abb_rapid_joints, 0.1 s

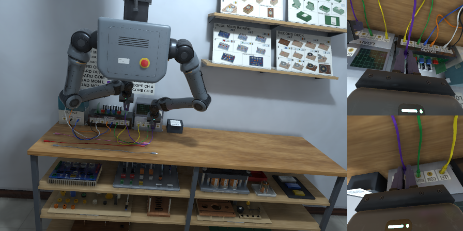R joints 16 32 -56 94 -18 -61 79, 447 -151 856, 43 -2 -90, 3 100 0, 10. L joints 9 19 -49 113 -4 -89 54, 414 47 995, 42 -1 -91, 3 100 1, 10. Torso joints 605. Base. Camera -1287 -62 1549, 94 -12 -32, -9 -99 11
T_ROB_R: MoveAbsJ [15.8,32.4,-56.2,93.6,-17.9,-60.7,78.9], vmax, fine, tool0;
T_ROB_R: g_MoveTo 10.0;
T_ROB_L: MoveAbsJ [8.9,18.9,-48.8,113.5,-4.1,-88.5,54.0], vmax, fine, tool0;
T_ROB_L: g_MoveTo 10.1;
Set_torso [605.1];
Set_base [0.0,0.0,0.0];

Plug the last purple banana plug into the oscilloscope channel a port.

T_ROB_R: MoveAbsJ [16.2,31.9,-55.7,92.8,-18.4,-60.5,78.7], vmax, fine, tool0;
T_ROB_R: g_MoveTo 0.2;
T_ROB_L: MoveAbsJ [8.9,18.9,-48.8,113.5,-4.2,-88.5,54.0], vmax, fine, tool0;
T_ROB_L: g_MoveTo 0.0;
Set_base [0.0,-0.1,0.0];
